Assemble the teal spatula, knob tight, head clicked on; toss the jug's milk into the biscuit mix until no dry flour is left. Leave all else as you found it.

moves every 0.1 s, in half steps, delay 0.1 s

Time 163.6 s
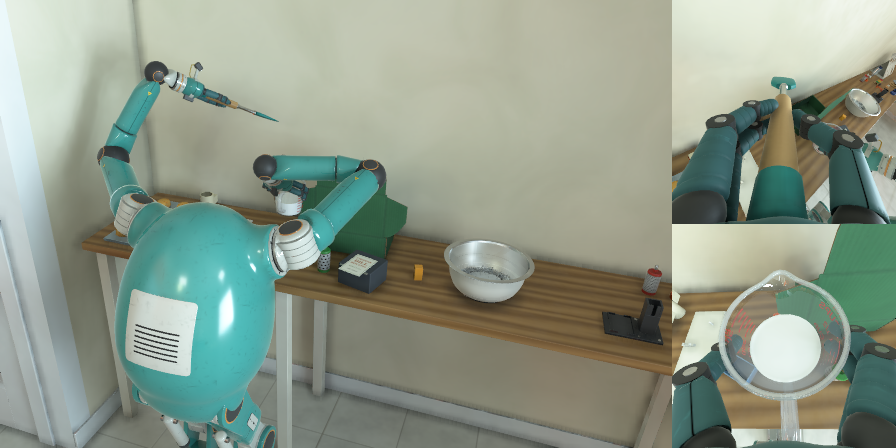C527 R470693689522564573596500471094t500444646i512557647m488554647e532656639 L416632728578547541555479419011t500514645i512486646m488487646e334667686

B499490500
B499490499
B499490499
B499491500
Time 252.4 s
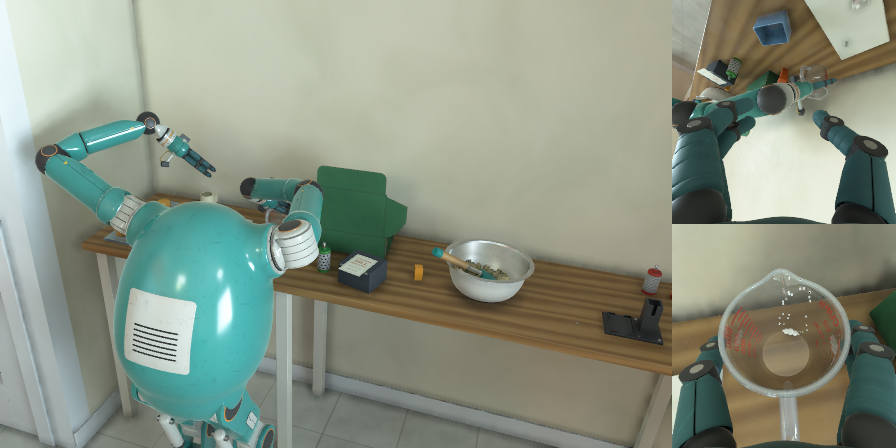C527 R456738752533565569590500457126t500425646i512574647m488573647e487682660 L401684708570570515463518591065t500541646i512459647m488460646e302658654

hold
Ri500501500
hold
hold
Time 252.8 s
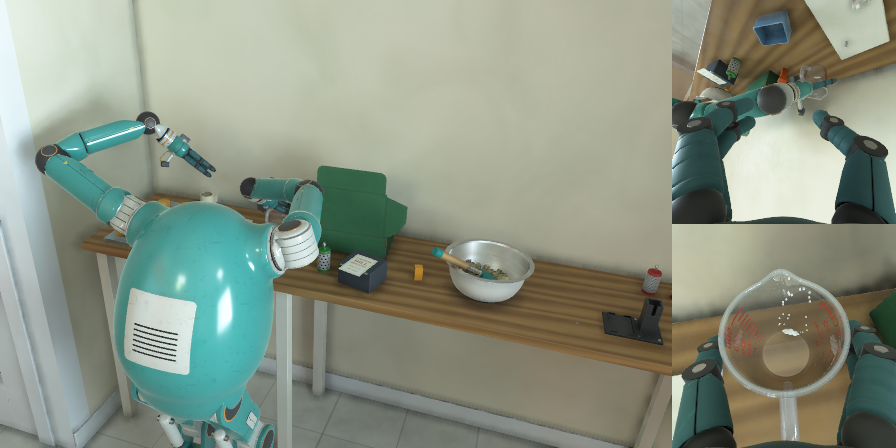C527 R456738752533564569590500457126t500425646i512574646m488574646e487682660 L401684708570570515463518591065t500541646i512459647m488460646e302658654

hold
hold
hold
hold
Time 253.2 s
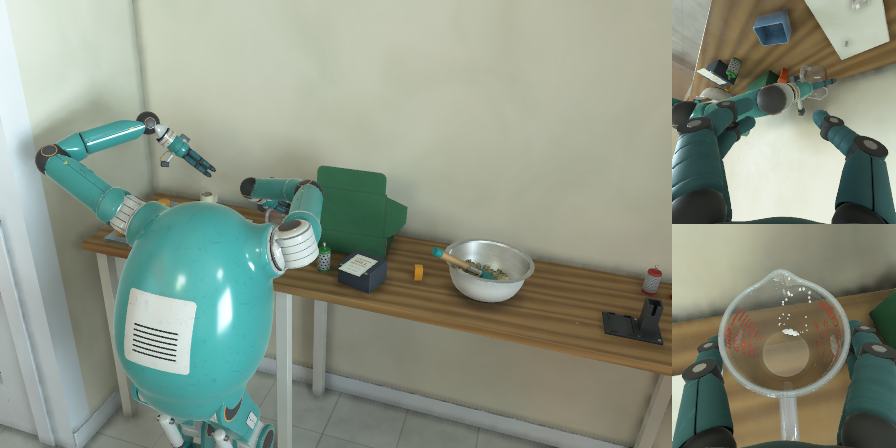C527 R456738752533564569590500457126t500425646i512574646m488574646e487682660 L401684708570570515463518591065t500541646i512459647m488460646e302658654

hold
hold
hold
R497496496
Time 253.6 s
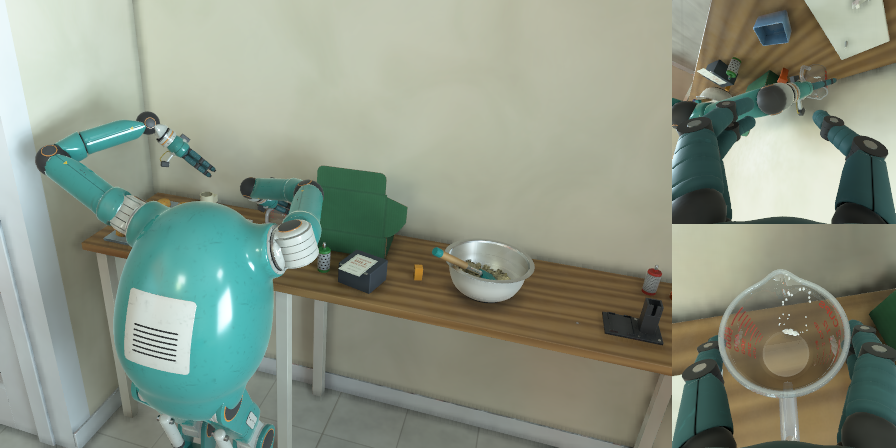C527 R456738752533564569590500457126t500425646i512574647m488574646e487682660 L401684708570570515463518591065t500541646i512459647m488460646e302658654

R495492491
R492484485
R489478477
R485474471
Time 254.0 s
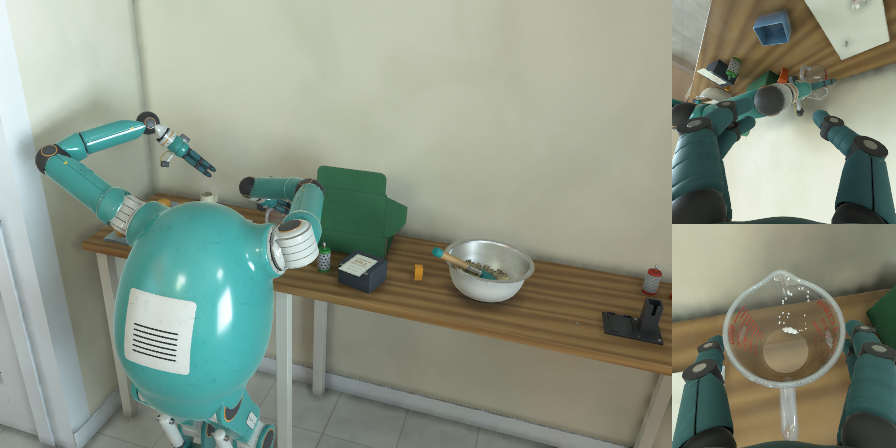C527 R455735750533564569590500457126t500425646i512574647m488574646e489680660 L401684708570570515463518591065t500541646i512459647m488460646e302658654

R484470468
R484462468
R484456470
R484450474
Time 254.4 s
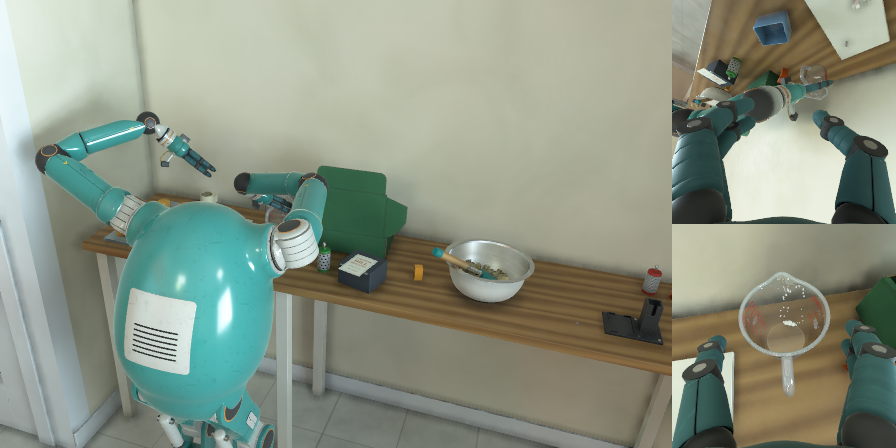C527 R451728743533564569590500457126t500425646i512574647m488574646e491674660 L401684708570570515463518591065t500541646i512459647m488460646e302658654

R485446477
R485440480
R486436482
R487438485
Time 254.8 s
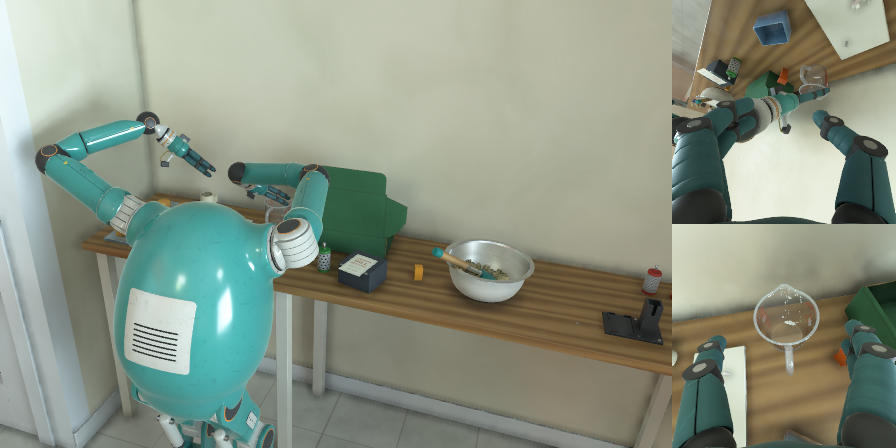C527 R448717738533564569590500457126t500425646i512574647m488574646e492668659 L401684708570570515463518591065t500541646i512459647m488460646e302658654

R488446488
R490460488
R493472492
R497484496
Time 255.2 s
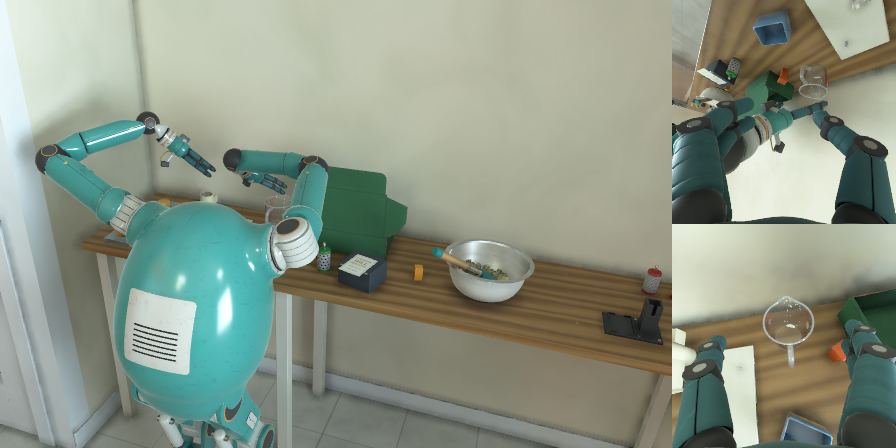C527 R446706735533565569590500457126t500425646i512574647m488574646e491661658 L401684708570570515463518591065t500541646i512459647m488460646e302658654

hold
hold
R500500500
hold
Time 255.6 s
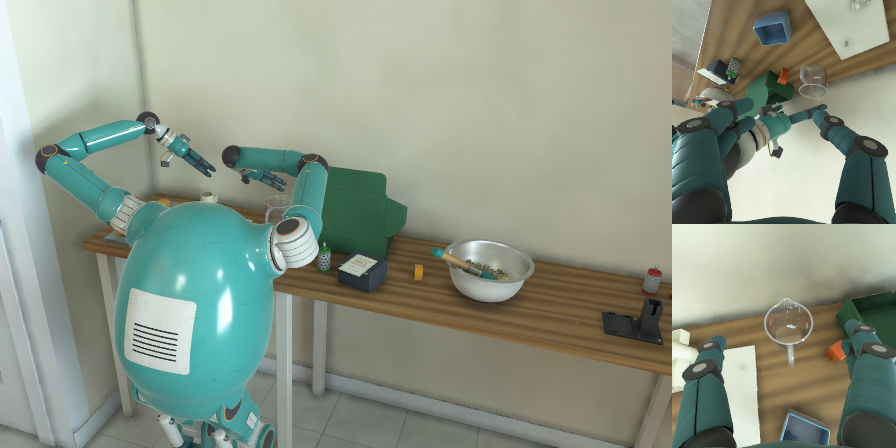C527 R445704735533565569590500457126t500425646i512574647m488574646e491660658 L401684708570570515463518591065t500541646i512459647m488460646e302658654

hold
hold
hold
hold
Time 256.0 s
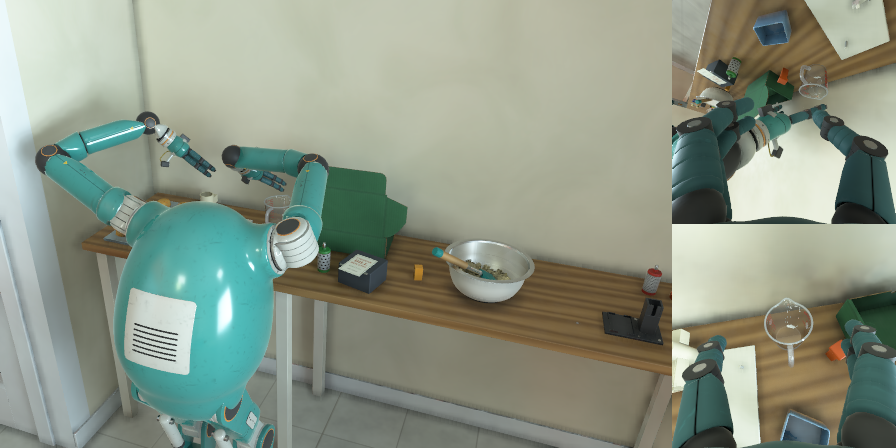C527 R445703735533565569590500457126t500425646i512574647m488574646e491660658 L401684708570570515463518591065t500541646i512459647m488460646e302658654

hold
hold
hold
hold
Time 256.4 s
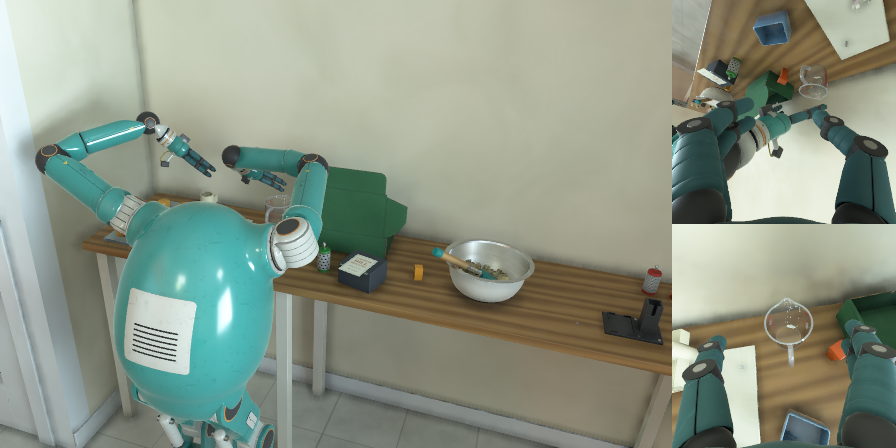C527 R445703735533564569590500457126t500425646i512574647m488574646e491660658 L401684708570570515463518591065t500541646i512459647m488460646e302658654

hold
hold
hold
hold
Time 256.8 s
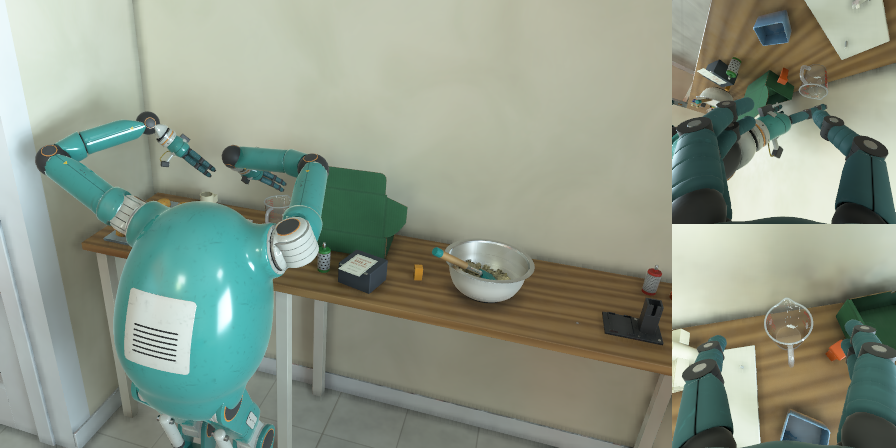C527 R445704735533565569590500457126t500425646i512574647m488574646e491660658 L401684708570570515463518591065t500541646i512459647m488460646e302658654

hold
hold
hold
hold
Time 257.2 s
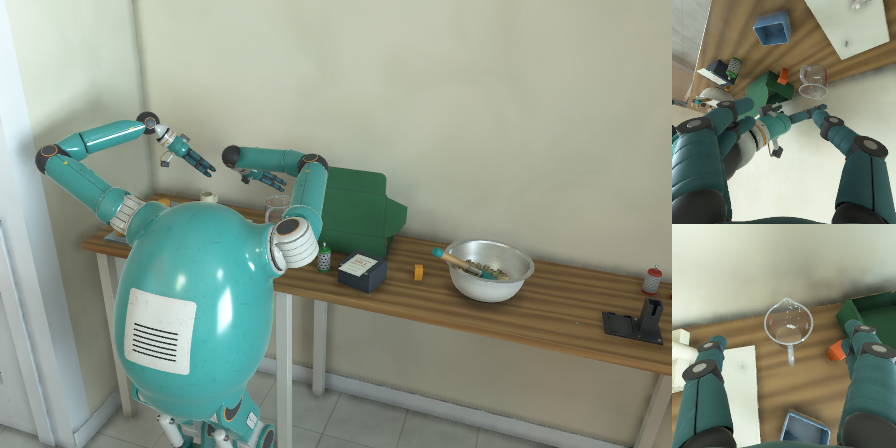C527 R445704735533565569590500457126t500425646i512574647m488574646e491660658 L401684708570570515463518591065t500541646i512459647m488460646e302658654

done
